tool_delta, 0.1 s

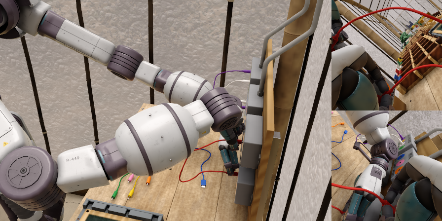R 218 608 808, 38 92 6, 22 -15 96, 0, tips 27 44 134, 28 70 136, 9 56 79. L 224 755 825, 16 79 -59, 24 55 80, 0, tips 27 -44 134, 28 -70 136, 9 -56 79. Base. Camera 872, 0 52 85, 100 0 0

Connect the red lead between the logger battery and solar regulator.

R493498502500500500500t502526484i505476484m500500500 L493501502500500500501t501474484i505522485m500500500 B500500500
